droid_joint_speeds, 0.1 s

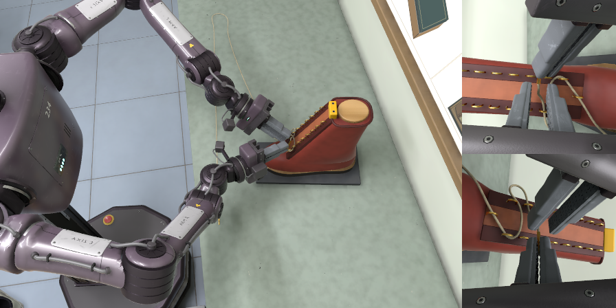R joints 85 17 -130 88 36 -44 -8, 643 76 155, 87 47 -11, 3 18 98, 2. L joints 89 52 -113 104 -4 -22 16, 648 109 160, 78 -43 -46, -49 4 -87, 16. Torso joints 713. Base. Camera 565 -500 1103, -5 51 -86, 100 -3 -8

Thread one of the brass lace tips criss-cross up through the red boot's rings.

[0.00, 0.00, 0.00, -0.01, -0.01, 0.01, 0.01, 1.00, -0.09, -0.19, 0.01, -0.19, 0.10, -0.03, -0.06, 0.89, 0.000, 0.000, 0.000, 0.00]
